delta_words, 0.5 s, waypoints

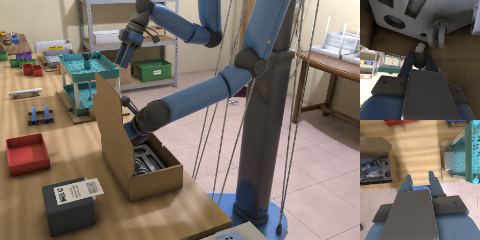R -210 344 1244, -39 89 -23, -50 0 87, 43. L -182 528 995, -57 63 53, -68 0 -73, 33. Base. Camera 617, 1 42 91, 100 -2 0

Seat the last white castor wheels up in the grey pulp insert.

R right 0 L left 1 down 24 near 4 tipaway 0 close 10 B500500500
